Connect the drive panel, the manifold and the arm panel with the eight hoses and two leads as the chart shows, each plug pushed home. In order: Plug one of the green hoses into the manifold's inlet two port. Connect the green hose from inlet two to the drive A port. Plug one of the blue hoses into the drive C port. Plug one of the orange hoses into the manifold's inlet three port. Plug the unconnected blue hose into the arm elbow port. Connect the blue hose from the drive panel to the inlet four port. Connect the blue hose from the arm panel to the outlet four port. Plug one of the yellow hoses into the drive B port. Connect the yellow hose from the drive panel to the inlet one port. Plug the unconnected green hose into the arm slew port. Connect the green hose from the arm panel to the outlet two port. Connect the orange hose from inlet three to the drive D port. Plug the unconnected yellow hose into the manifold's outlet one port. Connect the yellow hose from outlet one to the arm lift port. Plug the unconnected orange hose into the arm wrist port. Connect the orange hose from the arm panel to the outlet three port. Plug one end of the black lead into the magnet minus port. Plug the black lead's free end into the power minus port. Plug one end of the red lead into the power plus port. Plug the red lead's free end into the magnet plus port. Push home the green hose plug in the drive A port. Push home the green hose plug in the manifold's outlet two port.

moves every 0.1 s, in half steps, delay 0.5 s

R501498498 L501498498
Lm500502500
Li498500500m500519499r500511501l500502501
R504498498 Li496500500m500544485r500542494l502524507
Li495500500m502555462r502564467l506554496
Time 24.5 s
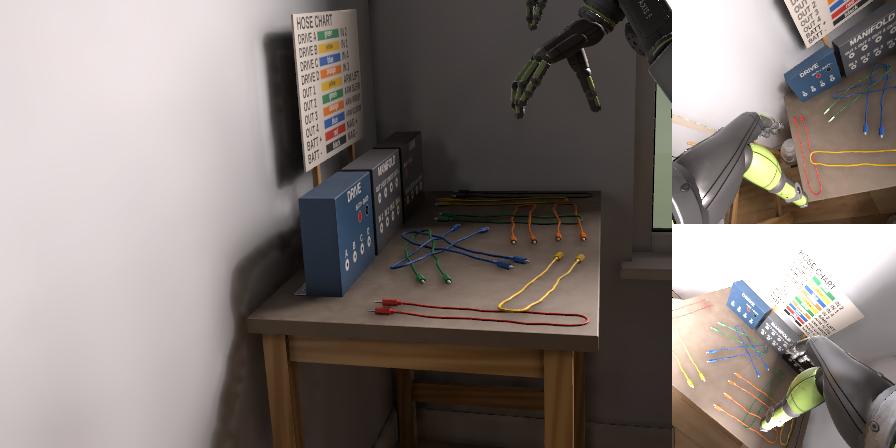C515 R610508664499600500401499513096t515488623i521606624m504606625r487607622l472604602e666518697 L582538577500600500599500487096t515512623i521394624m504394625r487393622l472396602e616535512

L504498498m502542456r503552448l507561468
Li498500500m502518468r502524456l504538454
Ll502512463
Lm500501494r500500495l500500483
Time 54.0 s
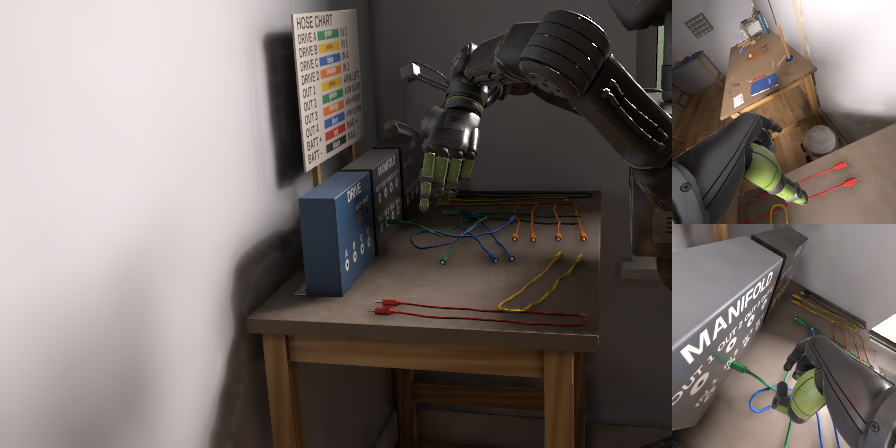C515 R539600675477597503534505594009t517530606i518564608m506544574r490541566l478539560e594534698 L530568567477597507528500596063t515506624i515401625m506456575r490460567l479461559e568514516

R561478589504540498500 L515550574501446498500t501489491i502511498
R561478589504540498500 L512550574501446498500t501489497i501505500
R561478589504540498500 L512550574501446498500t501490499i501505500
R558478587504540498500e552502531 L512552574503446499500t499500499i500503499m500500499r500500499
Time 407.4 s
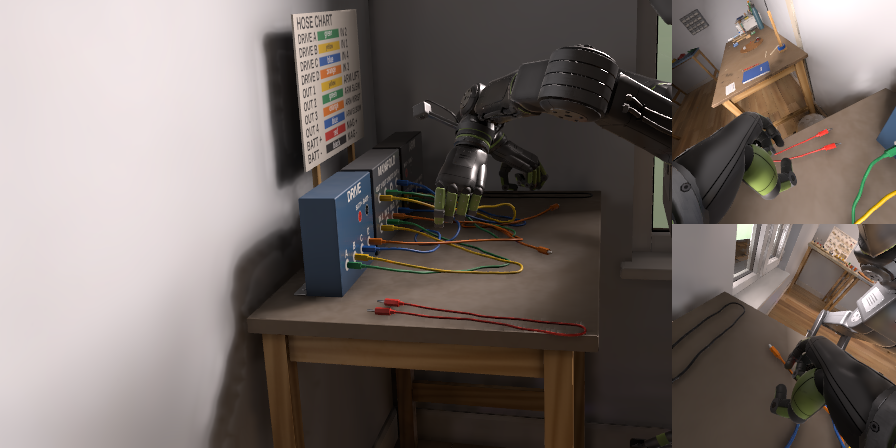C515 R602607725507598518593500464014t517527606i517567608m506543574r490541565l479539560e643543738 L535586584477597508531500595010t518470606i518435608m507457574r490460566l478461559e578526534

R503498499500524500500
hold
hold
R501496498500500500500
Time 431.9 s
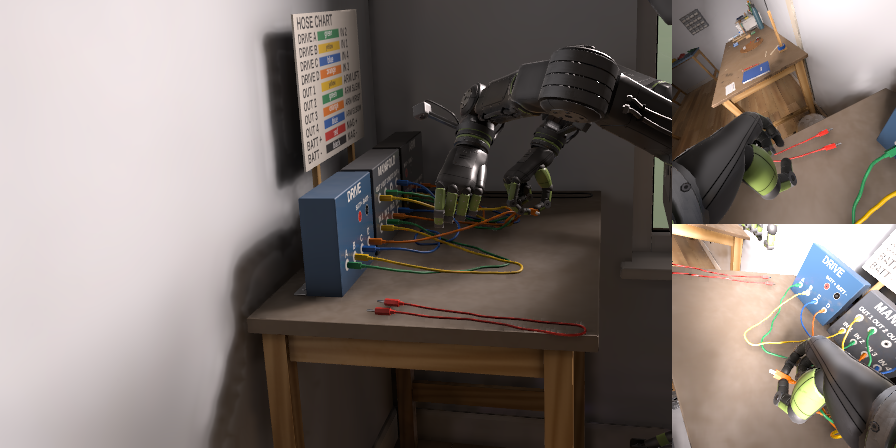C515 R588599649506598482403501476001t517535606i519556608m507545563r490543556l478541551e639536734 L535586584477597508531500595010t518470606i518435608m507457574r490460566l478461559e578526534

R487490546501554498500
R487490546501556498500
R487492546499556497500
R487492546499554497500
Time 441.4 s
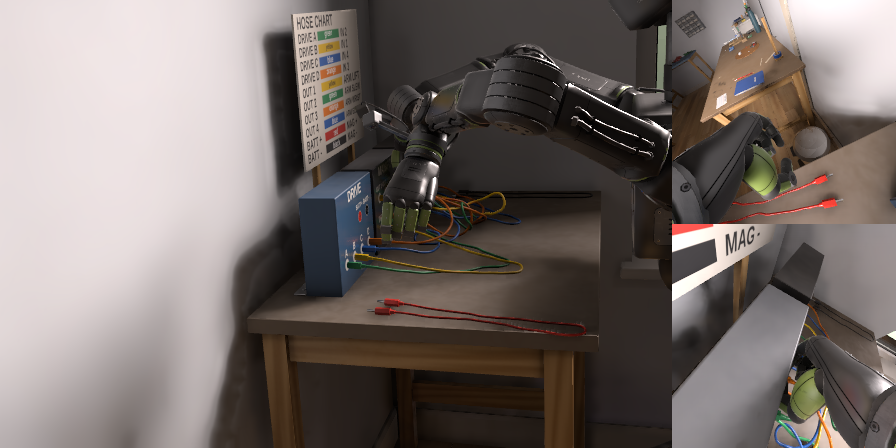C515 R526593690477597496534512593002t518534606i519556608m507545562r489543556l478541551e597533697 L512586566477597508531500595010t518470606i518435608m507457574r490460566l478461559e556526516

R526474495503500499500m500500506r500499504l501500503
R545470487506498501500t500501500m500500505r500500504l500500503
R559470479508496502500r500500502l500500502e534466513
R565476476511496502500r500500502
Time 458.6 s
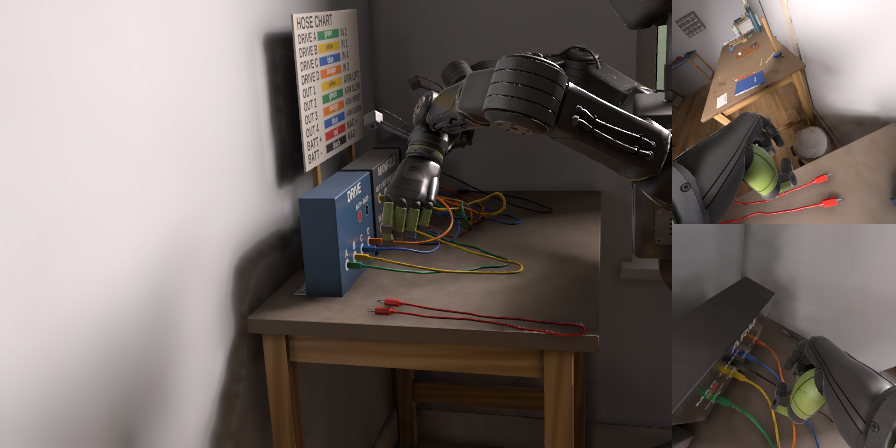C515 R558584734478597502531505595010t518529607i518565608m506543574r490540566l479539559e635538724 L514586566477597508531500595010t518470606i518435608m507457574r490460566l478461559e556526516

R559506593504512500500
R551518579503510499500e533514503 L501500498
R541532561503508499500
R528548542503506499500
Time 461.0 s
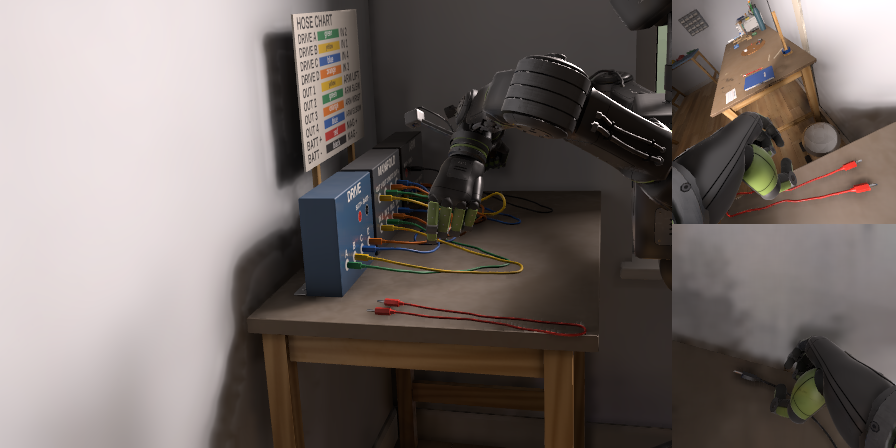C515 R586607780479597512550500587014t518527607i518567608m506543574r490540566l479539559e657554730 L529585560477597508531500595010t518470606i518435608m507457574r490460566l478461559e560526508

R470524515500492500500
R462530517501490498500
R465530516501490498500
R471528513502492501500
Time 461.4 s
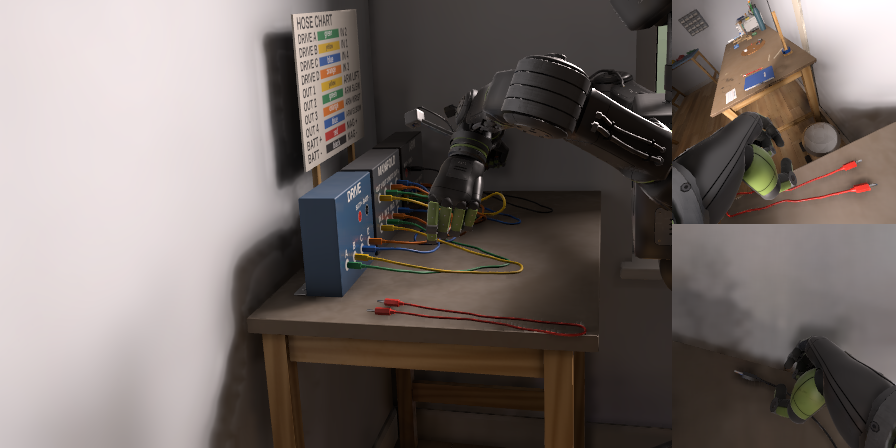C515 R586607780479597512550500587014t518527607i518567608m506543574r490540566l479539559e657554730 L529585560477597508531500595010t518470606i518435608m507457574r490460566l478461559e560526508

R486524508
R496520500500498500500
R501516498
R501510498
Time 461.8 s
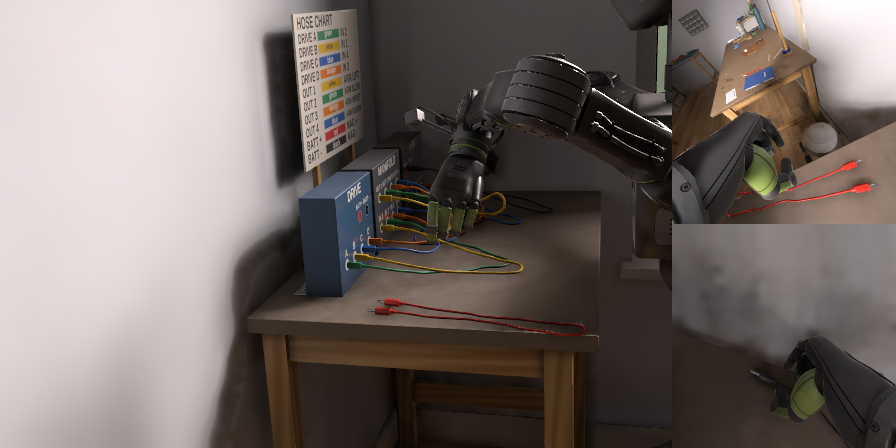C515 R579613783479597511545500590014t518527607i518567608m506543574r490540566l479539559e650553730 L529585560477597508531500595010t518470606i518435608m507457574r490460566l478461559e560526508

R502504497
hold
hold
Rt499500500
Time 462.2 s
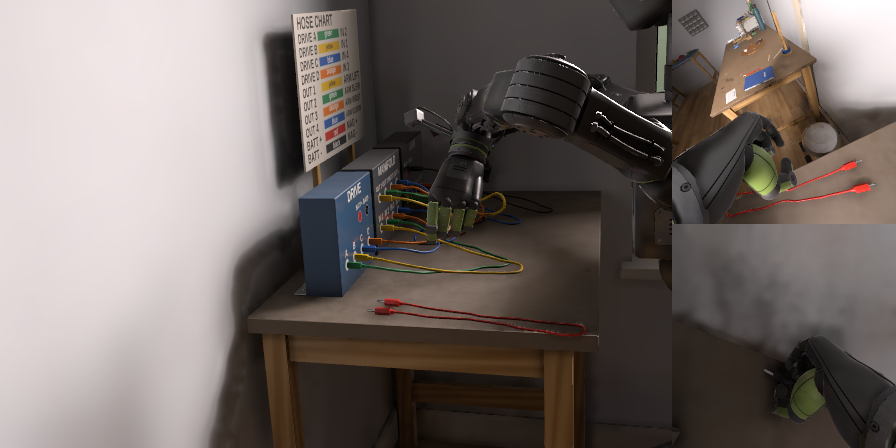C515 R576619785479597510542500591014t518527607i518567608m506543574r490540566l479539559e645555729 L529585560477597508531500595010t518470606i518435608m507457574r490460566l478461559e560526508

Rt499505500i500495500
Rt500505500
R501496498i500495500
Ri501494500
Rt500501500
Rt500501500i501494500
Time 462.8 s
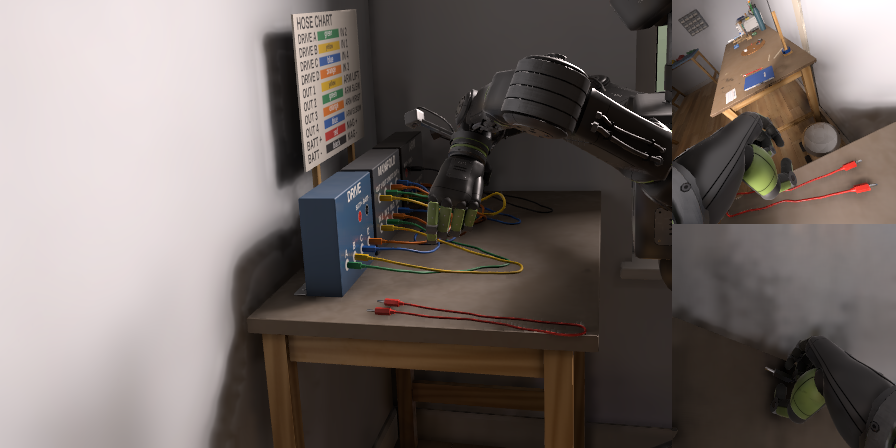C515 R576621785479597510542500591013t518527606i518567608m506543574r490540566l479539559e645555729 L529585560477597508531500595010t518470606i518435608m507457574r490460566l478461559e560526508

Rt500503500i501494500
Rt500500499i500499499
Rt501505497i501495496m500500499r500500499l500500499
Rt501511494i502490493m500500497r500500497l500500497
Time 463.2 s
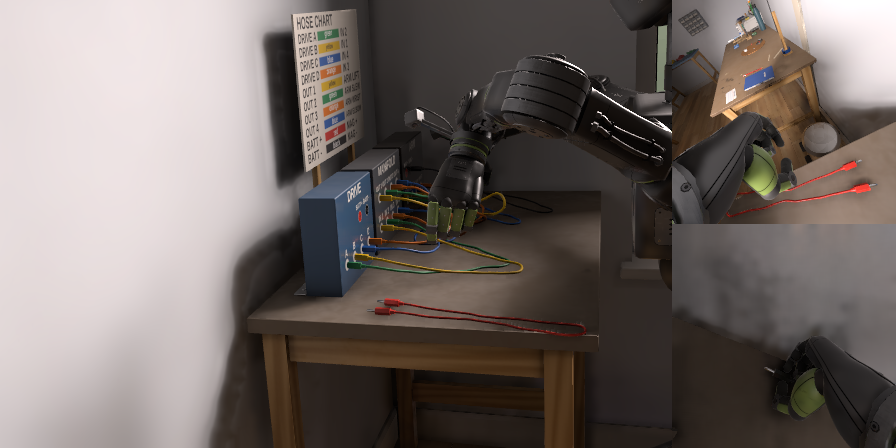C515 R576621785479597510542500591006t518532606i518561608m506543574r490540566l479539559e645555729 L529585560477597508531500595010t518470606i518435608m507457574r490460566l478461559e560526508

Rt502515492i503486491l501500497
Ri502487492m500500497r500500497
Rt501514493i502486492m500500497r500500497l501501498
Rm500500497l501501498
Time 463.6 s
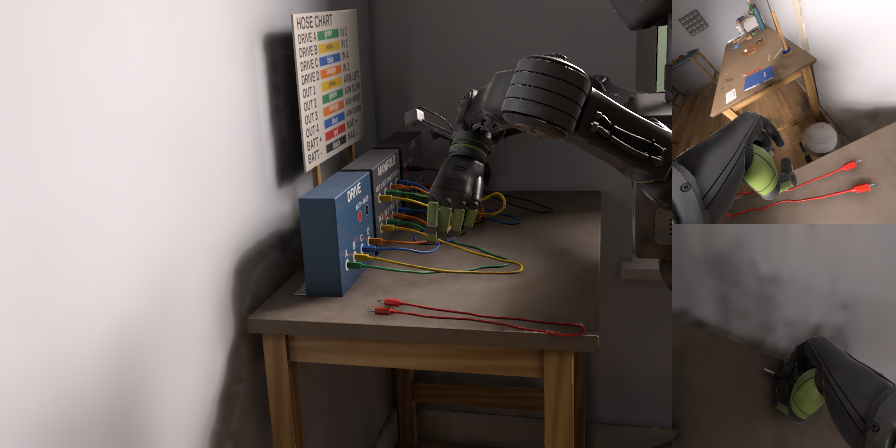C515 R576620785479597510542500591003t517532607i519557609m506543574r490540566l479539559e645555729 L529585560477597508531500595010t518470606i518435608m507457574r490460566l478461559e560526508

Rm500500497r500500497l500500498
Rt502514492m500500497r500500497l500500498
R501492498
R501486498m500500497r500501498l500501498
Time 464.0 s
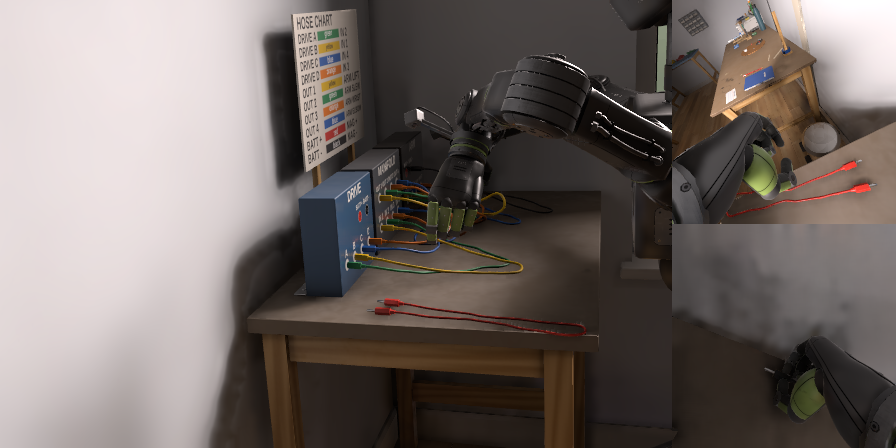C515 R576621785479597510542500591000t518534605i519556607m506543571r490540563l479539557e645555729 L529585560477597508531500595010t518470606i518435608m507457574r490460566l478461559e560526508

R501472494
R505462484
R509452466m500501498r500501498l500501499
R513446447500498500500
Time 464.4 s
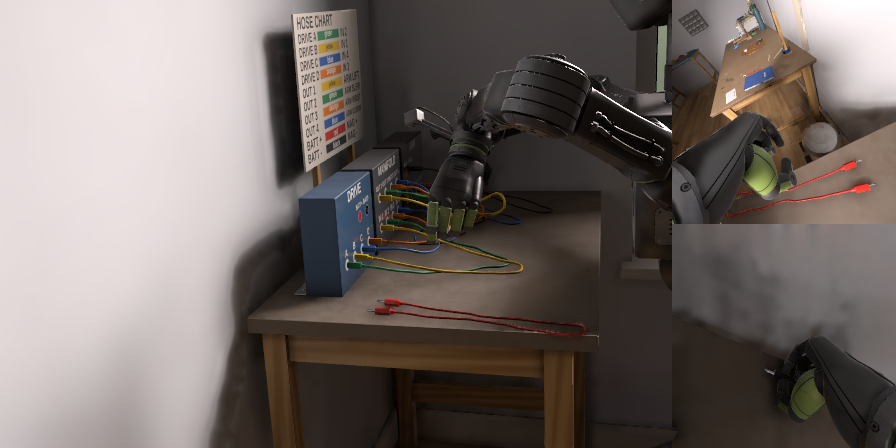C515 R576621785479597510542500591000t517535606i519556608m506544567r490540560l479540554e645555729 L529585560477597508531500595010t518470606i518435608m507457574r490460566l478461559e560526508

R516446433
R518448422497500501500r499502499
R518448418
R518448418498498499500
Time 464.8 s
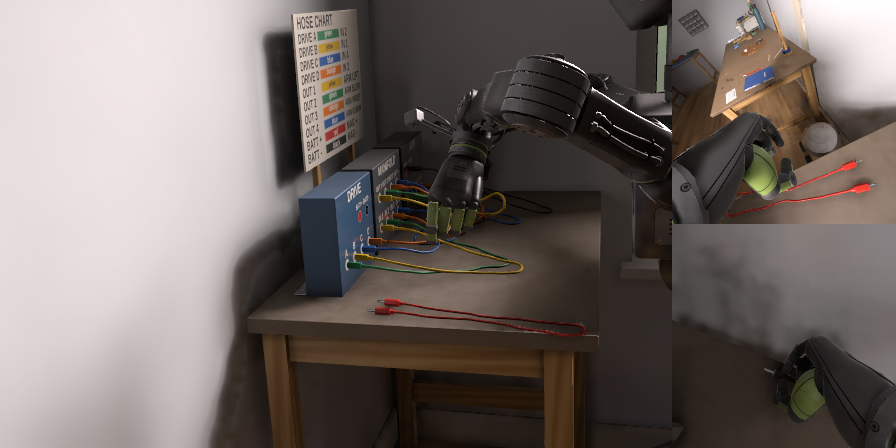C515 R576616784478597510542500591000t517535606i519556608m507544565r490541558l479541552e647554729 L529586560477597508531500595010t518470606i518435608m507457574r490460566l478461559e560526508

R512452417497498498500
R507460414
R497470410
R488478407498498499500
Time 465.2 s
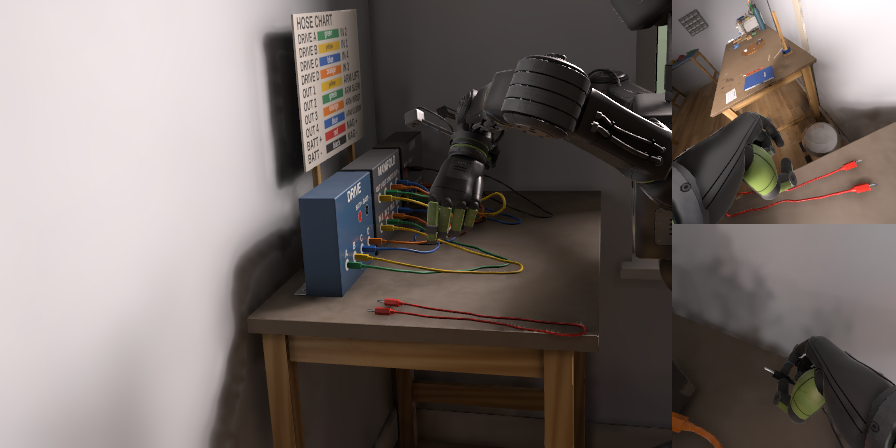C515 R579605770478597510541500591000t517535606i519556608m507545563r490542556l478542551e655553730 L529585560477597508531500595010t518470606i518435608m507457574r490460566l478461559e560526508

R480484404
R477488405e452470495
R477490405e447466492
R476488402e443460487
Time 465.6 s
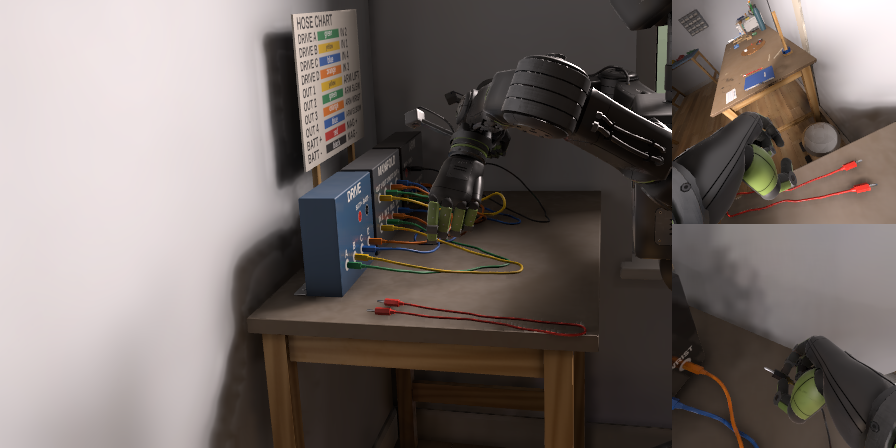C515 R582595752478597508540501591001t518535606i519556608m507545563r490543556l478542551e659552730 L529585560477597508531500595010t518470606i518435608m507457574r490460566l478461559e560526508

R478488403497498501500e442444477
R478488403e439434469
R479488406e436434462
R479488406497500498500e435442457
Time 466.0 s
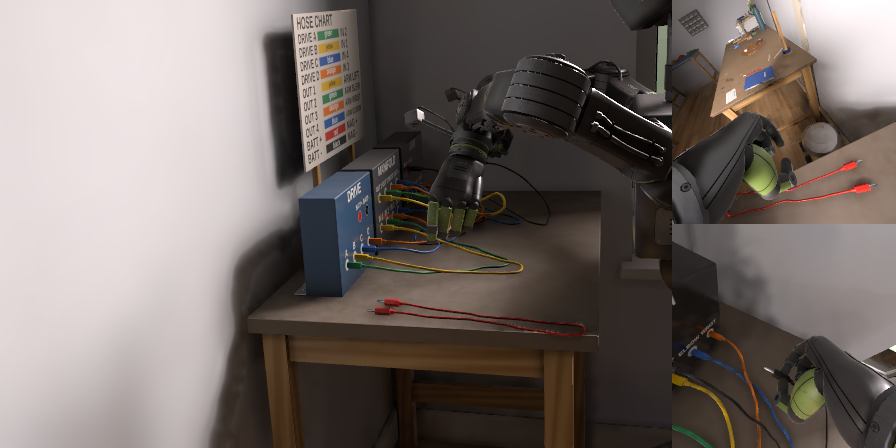C515 R579592733478597508540501592001t518535606i519556608m507545563r490543556l478542551e651548729 L529585560477597508531500595010t518470606i518435608m507457574r490460566l478461559e560526508

R479488406e435442448
R479488406e435450445
R479488406e436458444
R478488408497498501500e442454433
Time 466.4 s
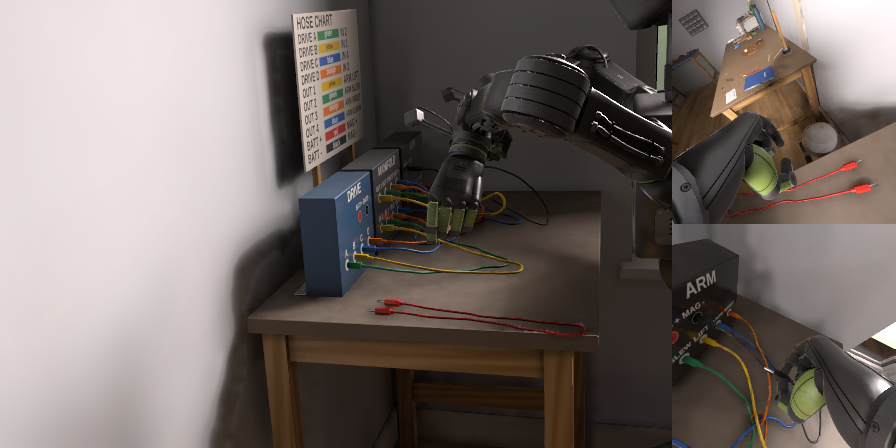C515 R574589712478597507539502592001t518535606i519556608m507545563r490543556l478542551e638536724 L529585560477597508531500595010t518470606i518435608m507457574r490460566l478461559e560526508

R470490410t503514493i503485490e442460429
R461490412e438478428
R445494416498498499500e432494430
R432496423e431508429
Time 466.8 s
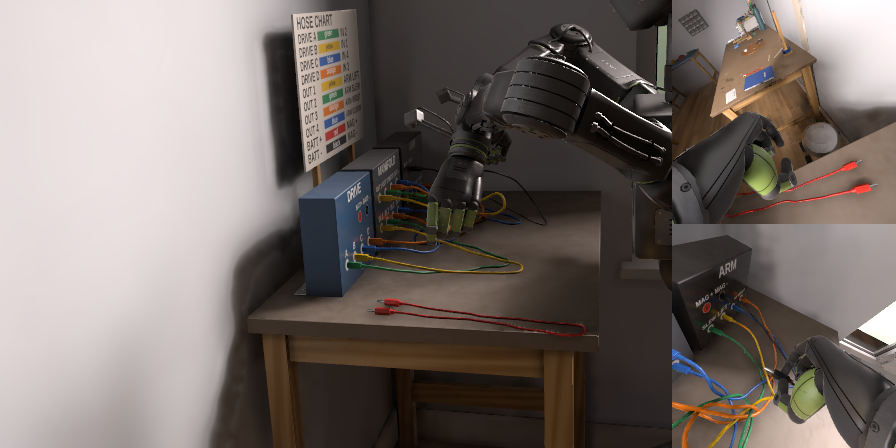C515 R569587692479597507539502592001t518535606i519556608m507545563r490543556l478542551e624524713 L529586560477597508531500595010t518470606i518435608m507457574r490460566l478461559e560526508

R424498425497498501500e431522432
R419500424497498501500e436526427
R420500427497498501500e440524421
R423504429
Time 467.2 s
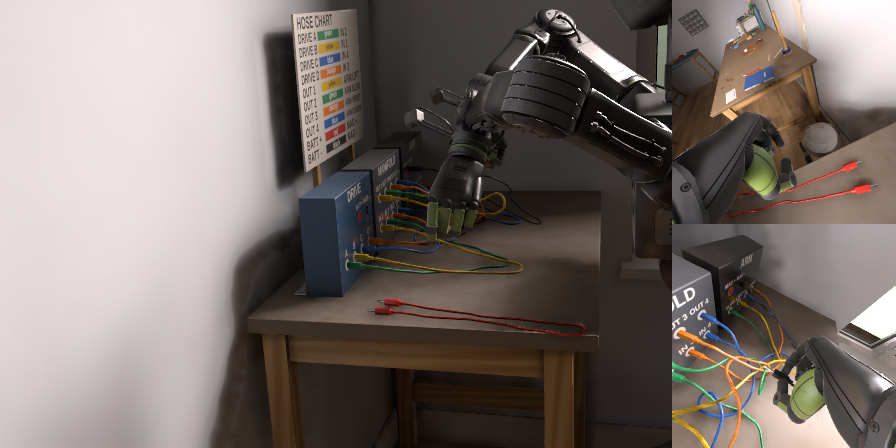C515 R563585672479598506538503592001t518535606i519556608m507545563r490543556l478542551e610516698 L529586560477597508531500595010t518470606i518435608m507457574r490460566l478461559e560526508

R433514440499498502500
R443526450e459554448
R457530467e464564470
R469530482e474554480
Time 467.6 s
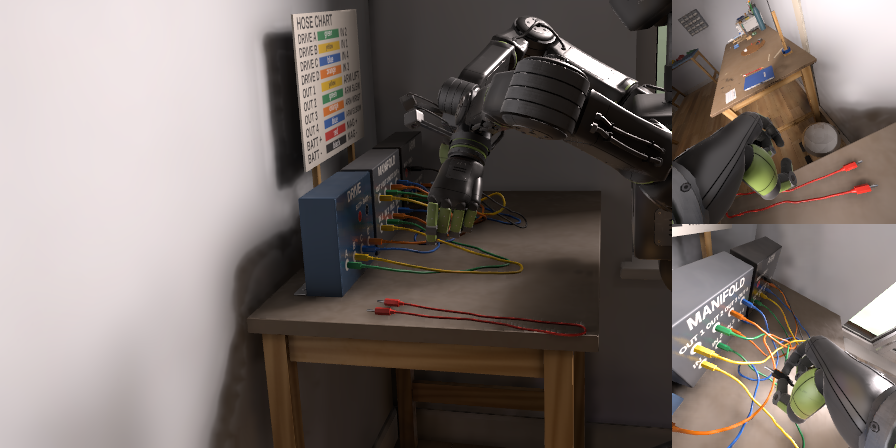C515 R546585655480598505538503593000t519535606i519555608m507545563r490543556l478542551e595520682 L529586560477597508531500595010t518470606i518435608m507457574r490460566l478461559e560526508

R482520492e486534489
R490508497e493520496
R497502501499498502500e497510501
hold
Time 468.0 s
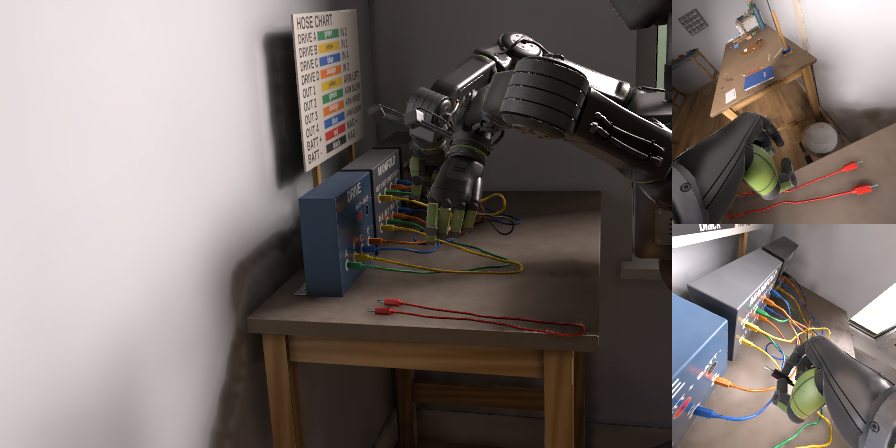C515 R531589640480598504537504593000t519535606i519555608m507545563r490543556l478542551e584528666 L529586560477597508531500595010t518470606i518435608m507457574r490460566l478461559e560526508

hold
Rt500514492
hold
hold
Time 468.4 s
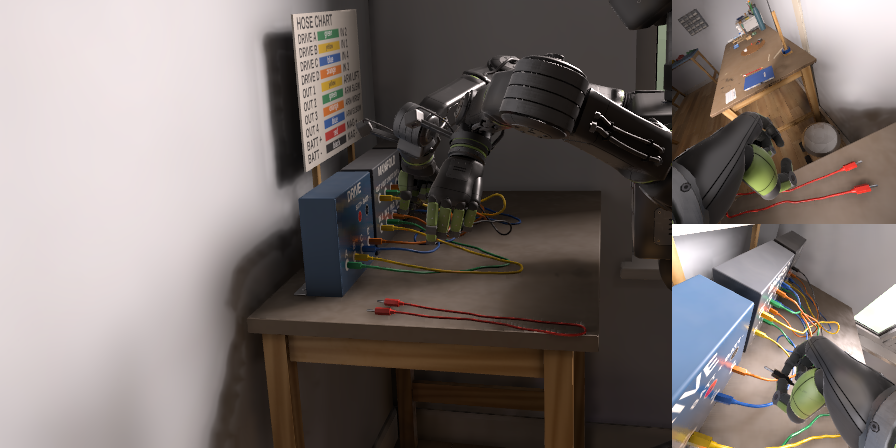C515 R526593637480598503537504593000t519535606i519555608m507545563r490543556l478542551e580536663 L529586560477597508531500595010t518470606i518435608m507457574r490460566l478461559e560526508

hold
hold
R505498503
R504500505
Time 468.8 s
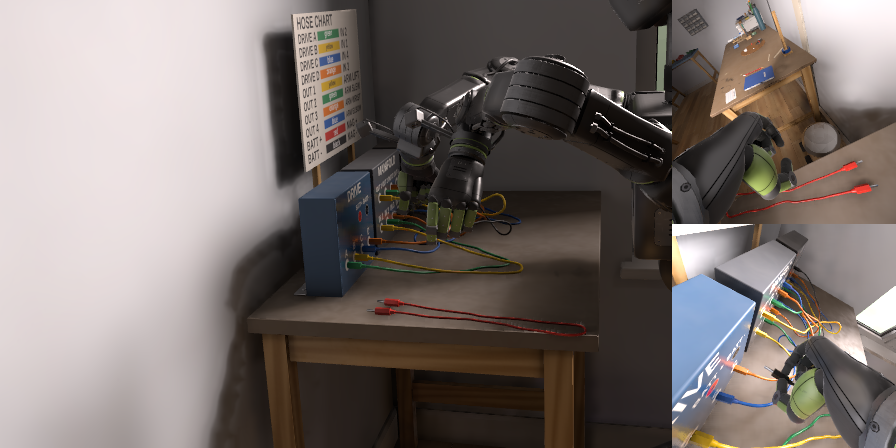C515 R525594637479598503536505593000t519534606i519555608m507545563r490543556l478542551e580537663 L529586560477597508531500595010t518470606i518435608m507457574r490460566l478461559e560526508

hold
R503498502
hold
R502496501
R490496506499496497500e496514500
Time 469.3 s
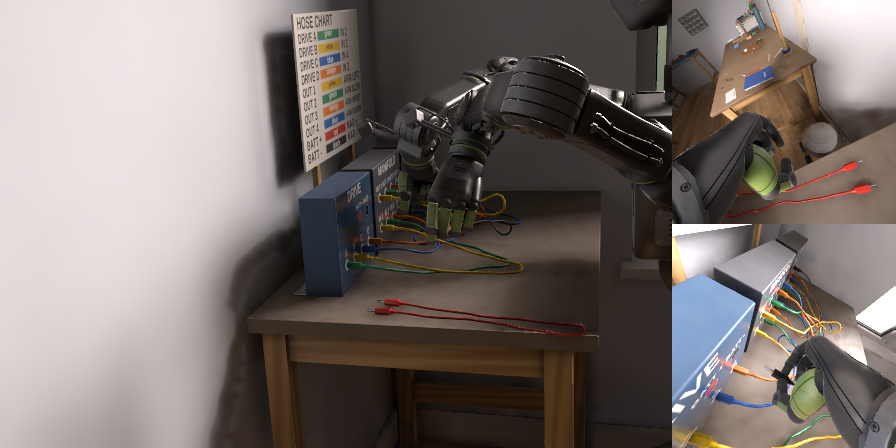C515 R526594638479598503536505593001t519534606i519555608m507545563r490543556l478542551e580537663 L529586560477597508531500595010t518470606i518435608m507457574r490460566l478461559e560526508

R476494514497490494500e491524499
R467496517497490494500e490528494
R465496516498494496500e489528487
R470496512e491518481
R479498508e494510483
R487498506502500501500
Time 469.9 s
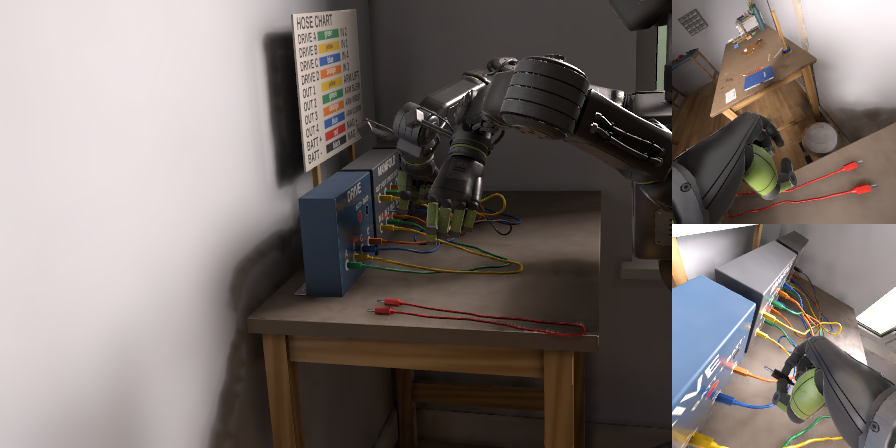C515 R525593638480598502535505594001t519534606i519555608m507545563r490543556l478542551e580538664 L529586560477597508531500595010t518470606i518435608m507457574r490460566l478461559e560526508

R490498506
R492498505
R492498505
hold
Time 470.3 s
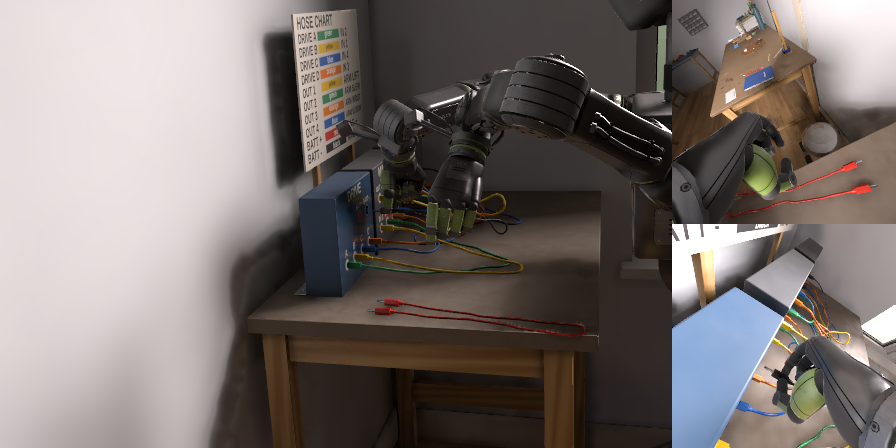C515 R517593641484599499530506595001t519534606i519555608m507545563r490543556l478542551e578543662 L529586560477597508531500595010t518470606i518435608m507457574r490460566l478461559e560526508

hold
hold
R504498500
R510498499
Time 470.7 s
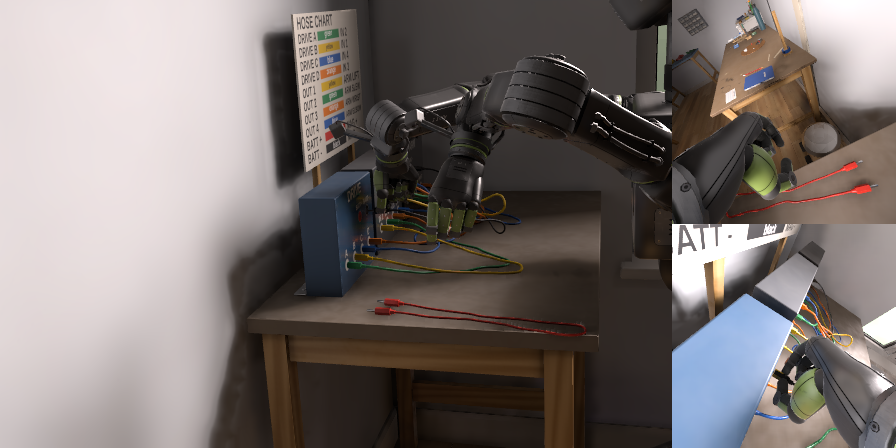C515 R515593642484599500530505595001t518534606i519556608m507545563r490543556l478542551e578544659 L529586560477597508531500595010t518470606i518435608m507457574r490460566l478461559e560526508

R510498499498500496500
R507498500497502494500
R507498500498504492500
R504498500498504492500
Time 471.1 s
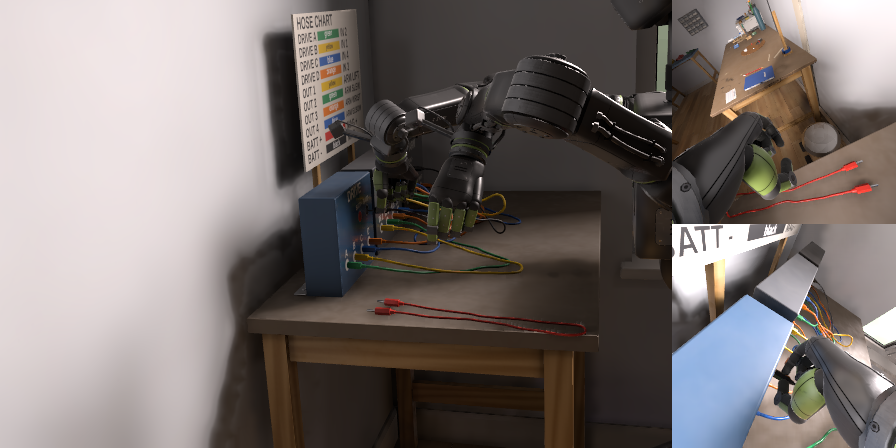C515 R514593642484599500530505595000t517535606i519556608m507545563r490543556l478542551e578544659 L529586560477597508531500595010t518470606i518435608m507457574r490460566l478461559e560526508

R499498502
R495498504
R492496505
R494496503
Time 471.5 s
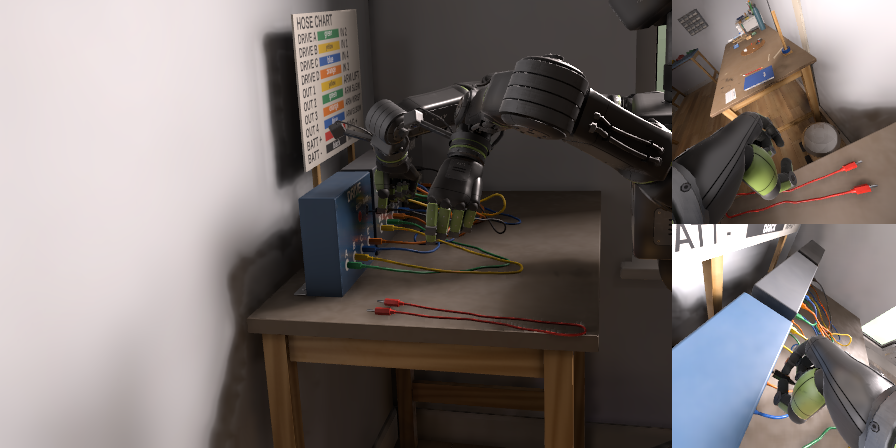C515 R515593642486599499531505595001t517535606i519556608m507545563r490543556l478542551e578544659 L529586560477597508531500595010t518470606i518435608m507457574r490460566l478461559e560526508

R496498502
hold
R498498503500500500500
hold
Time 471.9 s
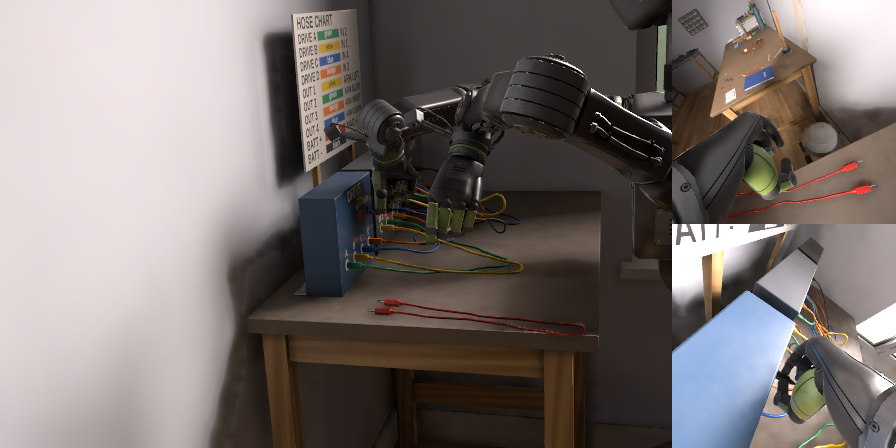C515 R515593642490599498533505594001t517535606i519556608m507545563r490543556l478542551e577545656 L529586560477597508531500595010t518470606i518435608m507457574r490460566l478461559e560526508

R498498503
hold
hold
R503498502
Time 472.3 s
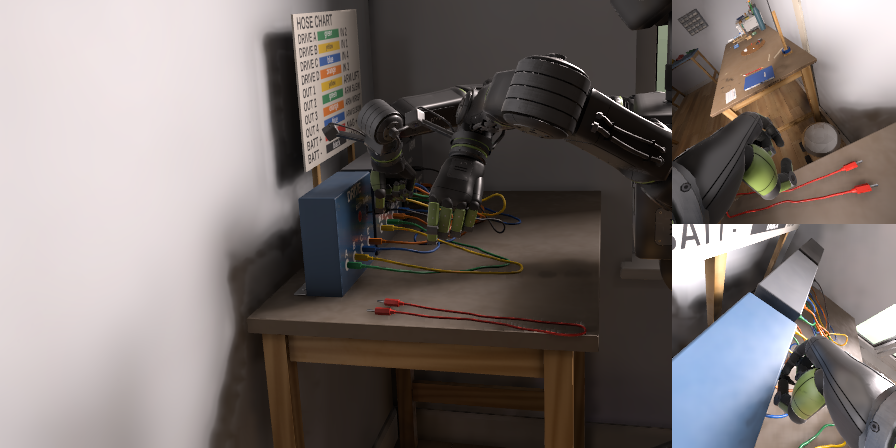C515 R514593642490599498533505594001t517535606i518556608m507545563r490543556l478542551e577545655 L529586560477597508531500595010t518470606i518435608m507457574r490460566l478461559e560526508

R509498501501500503500
R510498499502498508500
R508496498504494514500
R507496500504492516500
R504496500504492516500
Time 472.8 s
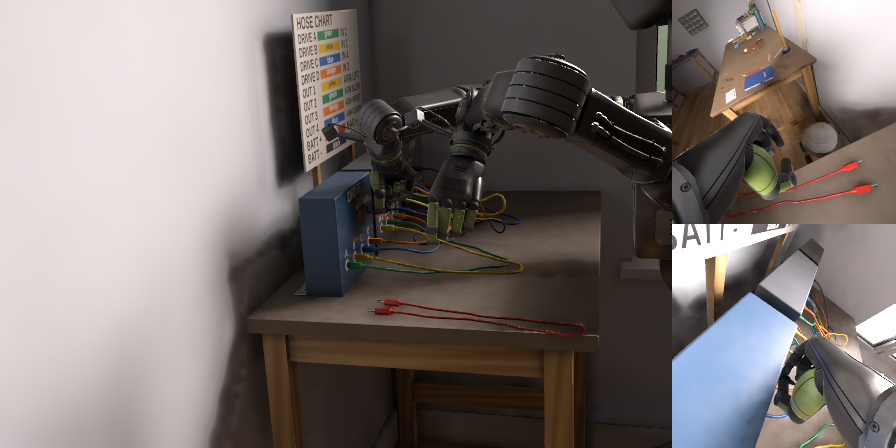C515 R514593642490600498533505594001t517535606i518556608m507545563r490543556l478542551e577545655 L529586560477597508531500595010t518470606i518435608m507457574r490460566l478461559e560526508

R498498503
R492498505
R494498503500500500500
R496498502
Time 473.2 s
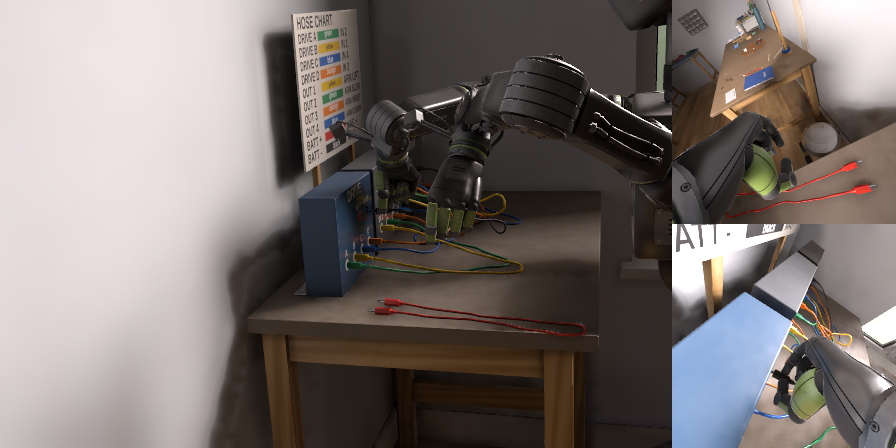C515 R515593642483599500530505595001t517535606i519556608m507545563r490543556l478542551e578544659 L529586560477597508531500595010t518470606i518435608m507457574r490460566l478461559e560526508

R498498503
hold
R502498501
hold
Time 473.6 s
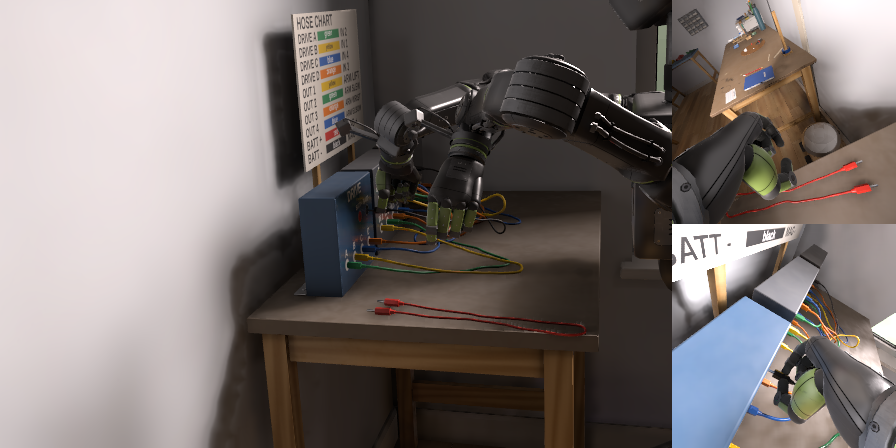C515 R514593642478597501527505596001t517535606i519556608m507545563r490543556l478542551e578543662 L529586560477597508531500595010t518470606i518435608m507457574r490460566l478461559e560526508

R502498501
R498498503
R495498504
R492498505
R491498504
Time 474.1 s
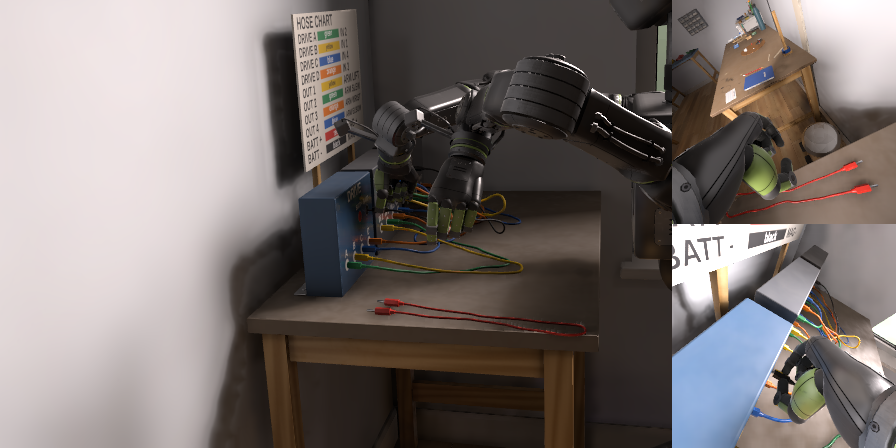C515 R513593642477597501527505596001t517535606i519556608m507545563r490543556l478542551e578543662 L529586560477597508531500595010t518470606i518435608m507457574r490460566l478461559e560526508

R491498504
R490498506
R489498507
R487498506e498508492
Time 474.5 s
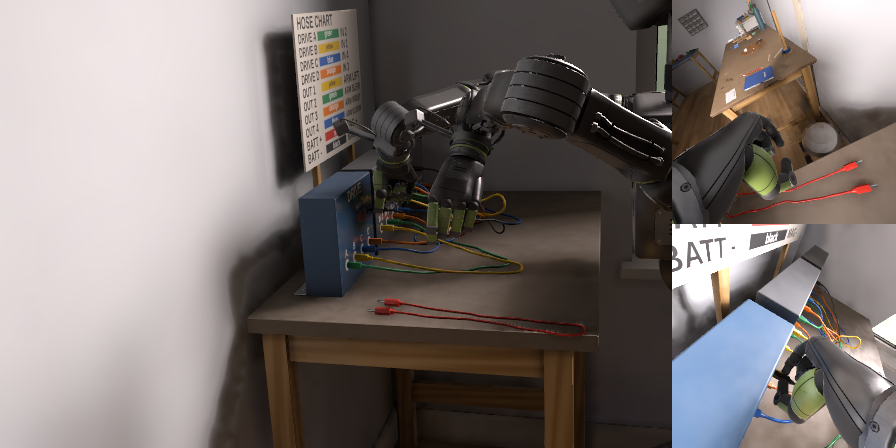C515 R513593643477597501527505596001t517535606i519556608m507545563r490543556l478542551e578543661 L529586560477597508531500595010t518470606i518435608m507457574r490460566l478461559e560526508

R490498506e498512496
hold
hold
hold
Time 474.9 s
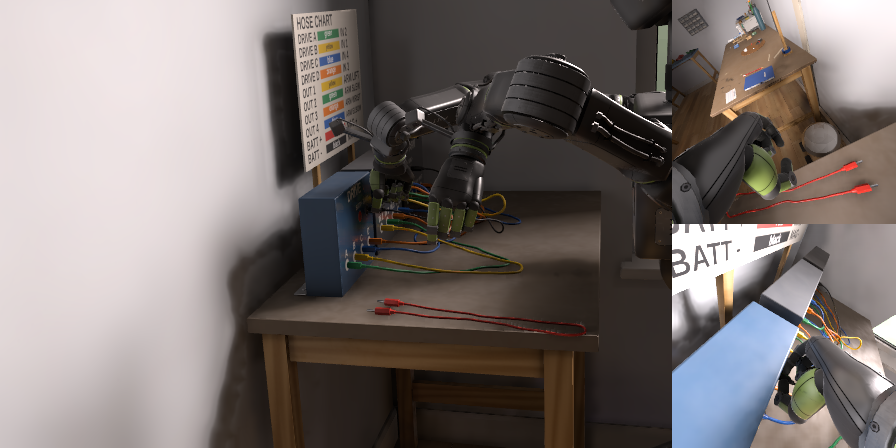C515 R511593643478598501527505596001t517535606i518556608m507545563r490543556l478542551e578544660 L529585560477597508531500595010t518470606i518435608m507457574r490460566l478461559e560526508

R502498501
R507498500
R509498501
R507498500
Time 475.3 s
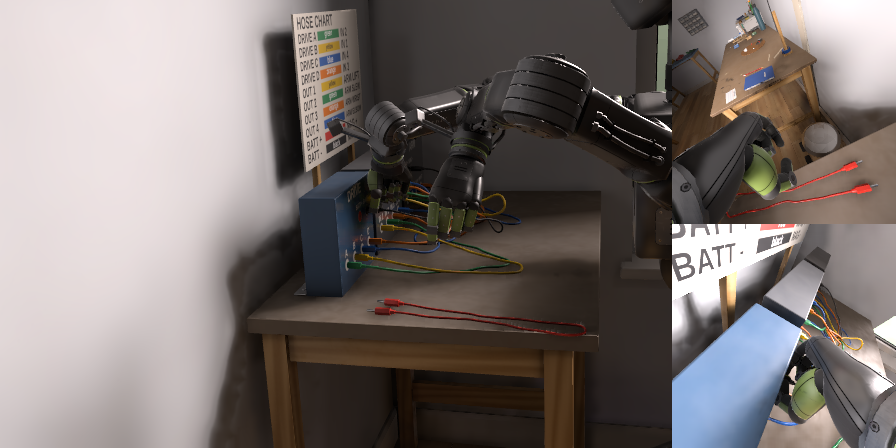C515 R510593643478597501527505596001t516535606i518556608m507545563r490543556l478542551e577545659 L529586560477597508531500595010t518470606i518435608m507457574r490460566l478461559e560526508

hold
hold
R504498500501500503500t501511495i503488492
Rt500504499i501496498
R502498501501500503500t500499500i500501500
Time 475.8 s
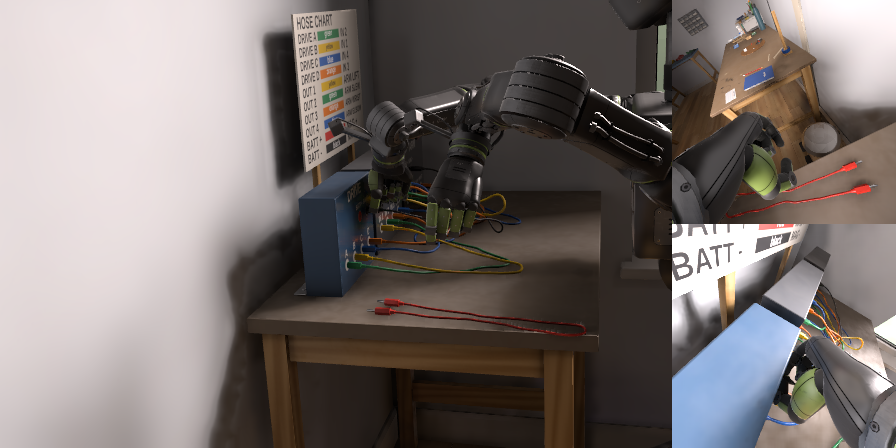C515 R511593643477597501527505596001t518535606i519556608m507545563r490543556l478542551e577545660 L529586560477597508531500595010t518470606i518435608m507457574r490460566l478461559e560526508

R502498501t500496501i500503500
R502496501498500499500t500495501i499505500
R503494502499500497500t500493500i499508499m500499505r500498504l501498502
R504488500499500497500t500498499m500498507r500499504l500499503
